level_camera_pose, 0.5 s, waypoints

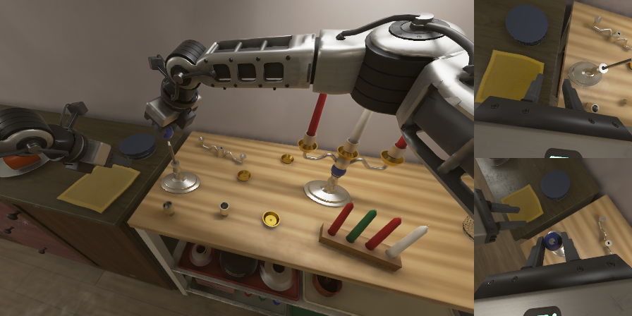R -178 279 403, -47 83 29, 53 0 85, 32. L -314 355 371, 15 83 54, 97 0 -26, 39. Base. Head -5 43. Camera 479, 0 68 74, 100 0 0
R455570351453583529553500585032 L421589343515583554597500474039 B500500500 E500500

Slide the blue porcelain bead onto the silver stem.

R455578351452583529553500585022
